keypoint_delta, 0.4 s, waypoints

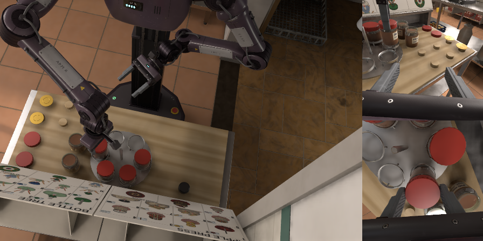R -133 1223 474, 0 100 0, -57 0 -82, 58. L -46 1216 714, -72 34 -61, -64 0 76, 79. Base. Camera 2227, 12 90 43, 99 -13 0

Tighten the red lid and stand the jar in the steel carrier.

R500521499493500489508500511 L500500500 B500500500
